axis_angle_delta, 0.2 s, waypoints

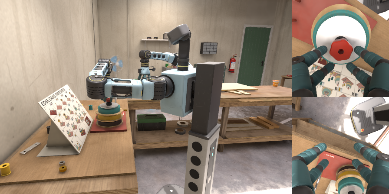R 401 -94 1071, 0 0 -100, -93 37 0, 50, tips 19 -33 131, 19 33 131, -19 32 131, -19 -33 131. L 466 219 1016, 0 0 -100, -95 30 0, 49, tips 19 33 131, 19 -32 131, -19 -20 128, -19 20 128. Base. Camera -389 917 1322, 59 -77 -26, -79 -61 2

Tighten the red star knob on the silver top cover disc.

right position: 0.0 0.0 0.0; gripper: 5.0; thumb: 0.0 0.0 0.0; index: 0.0 0.0 0.0; middle: 0.0 0.0 0.0; ring: 0.0 0.0 0.0
left position: -1.1 0.1 -0.1; rotation: 0.00 0.00 1.00 33.0; gripper: 4.8; thumb: 0.0 0.0 0.0; index: 0.0 0.0 0.0; middle: 0.0 -1.0 0.2; ring: 0.0 1.0 0.2
base: 0.0 0.0 0.0
